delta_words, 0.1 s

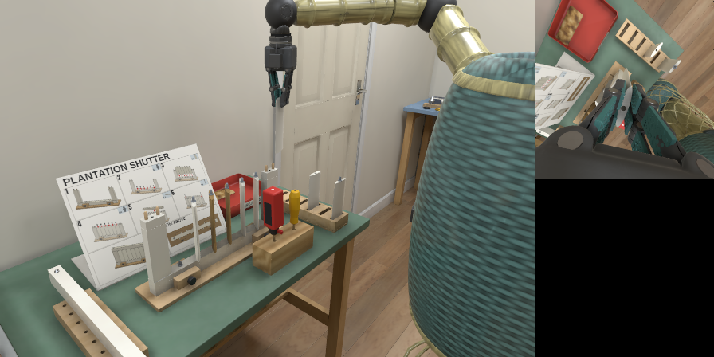R 38 201 1074, 1 100 1, 93 -1 -37, 11. Base. Camera 623, 0 39 92, 100 0 0

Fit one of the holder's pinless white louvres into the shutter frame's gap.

R left 38 near 41 ccw 5 tipleft 1 close 11 B500500500
